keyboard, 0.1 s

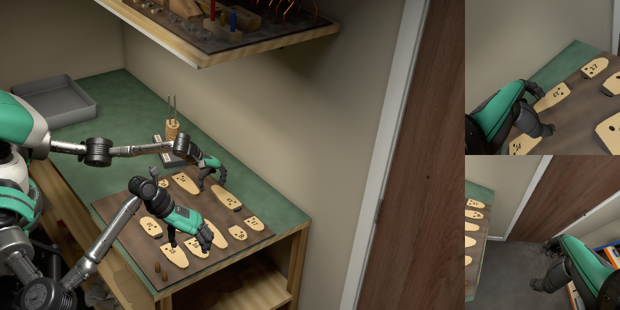R -81 970 1029, 1 100 0, 100 -1 5, 61, tips 15 9 124, 21 85 126, 4 85 125, -12 86 122, -28 88 109. L -36 1144 1513, 2 100 1, -84 2 -55, 64, tips 15 -7 125, 23 -86 126, 7 -86 126, -10 -40 66, -21 -39 59. Base. Camera 1248, 2 56 83, 100 -3 0

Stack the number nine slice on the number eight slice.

L> d4 f11 s10 q1 x1
